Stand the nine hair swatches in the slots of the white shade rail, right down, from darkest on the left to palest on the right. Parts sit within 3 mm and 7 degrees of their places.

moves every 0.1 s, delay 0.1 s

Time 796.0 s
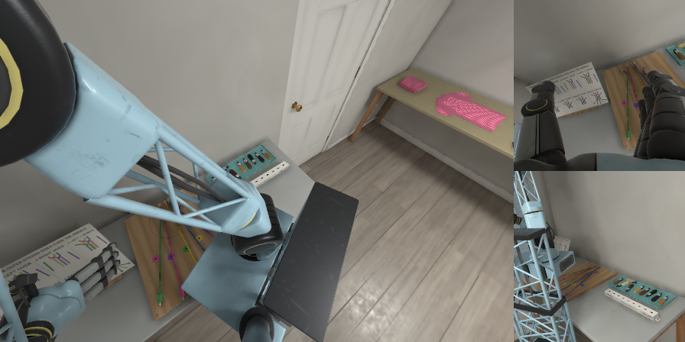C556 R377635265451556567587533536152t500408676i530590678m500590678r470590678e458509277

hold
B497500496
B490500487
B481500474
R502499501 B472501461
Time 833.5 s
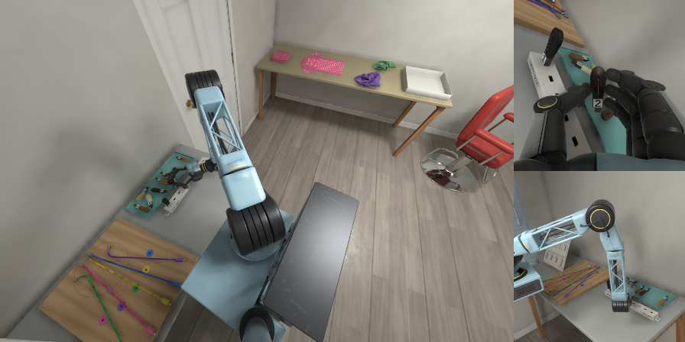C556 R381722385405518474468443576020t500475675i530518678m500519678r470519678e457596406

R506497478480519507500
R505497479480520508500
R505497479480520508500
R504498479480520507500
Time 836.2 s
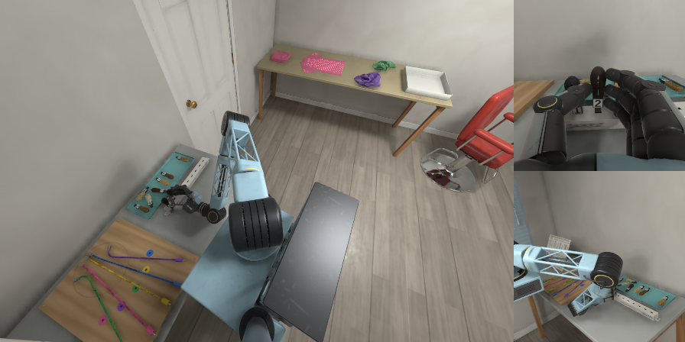C556 R384726365408498539539508592020t500475675i530518678m500519678r470519678e474644413

R500503500
R500504500
R500505499500500499500
R500505499501500499500
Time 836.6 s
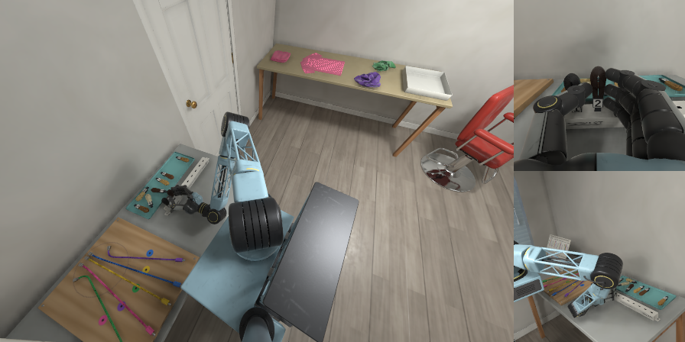C556 R384728365408498539539508592020t500475675i530518678m500519678r470519678e474645413

R500505499
R500505499501500500500
R500504499
hold
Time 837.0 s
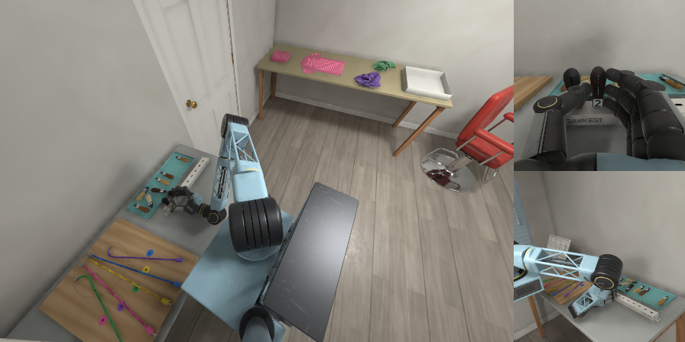C556 R384730365408498539539506592020t500475675i530518678m500519678r470519678e473647413

R500501500
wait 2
Rt500503499m500498499r500499500
R500500501t500501500i500499500m500499500
R502500501t500499500i500501500m500501500r500501500
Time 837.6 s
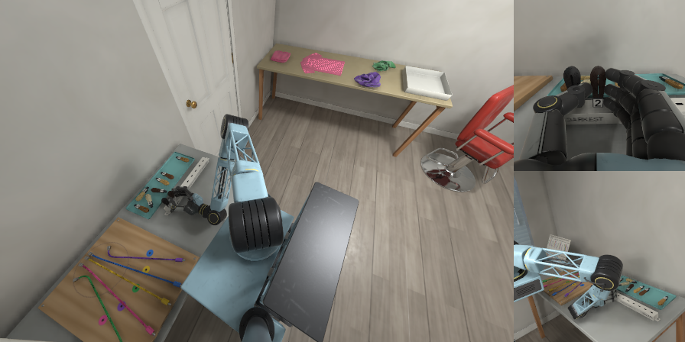C556 R384730365408498539539506592021t500475675i530518678m500519678r470519678e473647413

R503499500
R506498499t500499500i500502500m500501500r500502500
R508496498t500499500m500502500r500502500
R511489499498497500500t500498500i500502500m500502500r500502500
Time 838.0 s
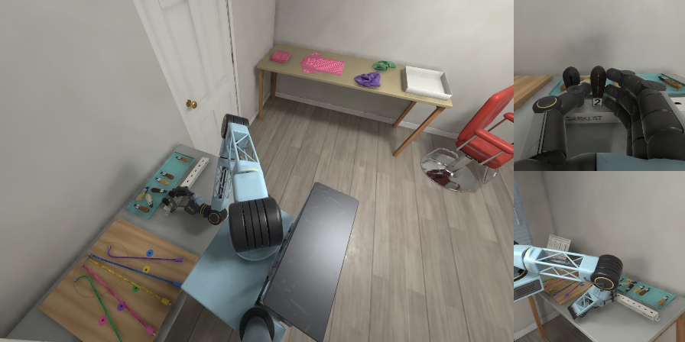C556 R386729364408498539539506592023t500474676i530520678m500520678r470521678e475646413

R512482501495494499500i500504500m500505500r500504500
R507474505494491496500t500499500i500504500m500504500e528452509
R499469508493488494500t500501500m500502500r500502500
R492472512493487491500e537432504
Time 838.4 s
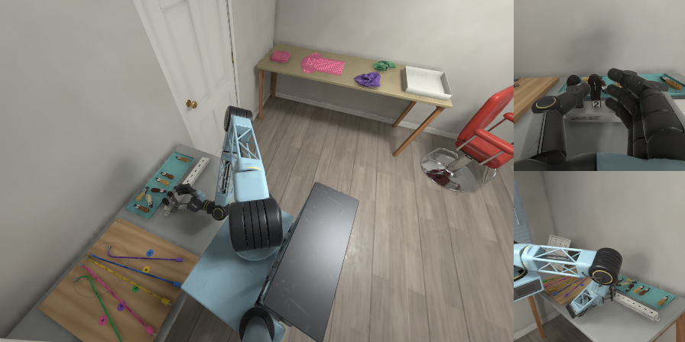C556 R389721365405504530530511595029t500472676i530524678m500524678r470524678e483627416

R485478513495487488500e537436499
R484485513497489486500e521438495
R481490511498490484500e495436489
R479495509498492483500e477436484
